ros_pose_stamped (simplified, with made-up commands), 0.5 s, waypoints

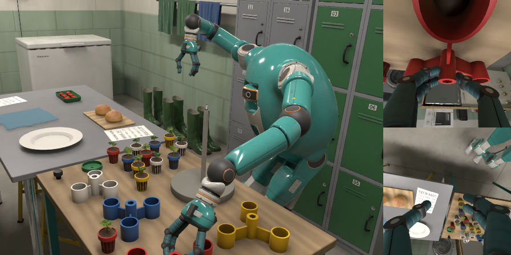R 383 -263 304, 13 11 -98, -63 77 0, 61, tips 0 -40 145, 12 38 146, -12 38 146. L 591 744 63, 54 35 -77, -54 84 1, 26, tips 0 22 146, 12 -20 147, -12 -20 147. Base. Camera 722 1464 675, -20 -92 -35, -98 20 3
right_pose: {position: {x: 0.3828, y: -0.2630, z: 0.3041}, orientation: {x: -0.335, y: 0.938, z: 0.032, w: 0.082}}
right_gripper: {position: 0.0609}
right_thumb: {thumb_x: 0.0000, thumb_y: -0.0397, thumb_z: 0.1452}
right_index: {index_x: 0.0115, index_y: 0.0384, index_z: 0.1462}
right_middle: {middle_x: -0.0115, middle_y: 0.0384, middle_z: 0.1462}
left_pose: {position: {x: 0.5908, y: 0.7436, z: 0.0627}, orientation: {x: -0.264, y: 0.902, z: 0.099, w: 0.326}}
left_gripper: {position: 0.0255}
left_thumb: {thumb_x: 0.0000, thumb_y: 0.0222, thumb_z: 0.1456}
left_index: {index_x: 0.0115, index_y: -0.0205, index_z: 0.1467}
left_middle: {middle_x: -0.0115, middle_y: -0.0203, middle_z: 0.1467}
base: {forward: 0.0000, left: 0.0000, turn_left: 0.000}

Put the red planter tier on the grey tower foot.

right_pose: {position: {x: 0.3829, y: -0.2628, z: 0.3040}, orientation: {x: -0.335, y: 0.938, z: 0.032, w: 0.082}}
right_gripper: {position: 0.0613}
right_thumb: {thumb_x: 0.0000, thumb_y: -0.0400, thumb_z: 0.1452}
right_index: {index_x: 0.0115, index_y: 0.0388, index_z: 0.1462}
right_middle: {middle_x: -0.0115, middle_y: 0.0388, middle_z: 0.1462}
left_pose: {position: {x: 0.5877, y: 0.7361, z: 0.1164}, orientation: {x: -0.264, y: 0.902, z: 0.099, w: 0.326}}
left_gripper: {position: 0.0099}
left_thumb: {thumb_x: 0.0000, thumb_y: 0.0038, thumb_z: 0.1384}
left_index: {index_x: 0.0115, index_y: -0.0071, index_z: 0.1422}
left_middle: {middle_x: -0.0115, middle_y: -0.0060, middle_z: 0.1416}
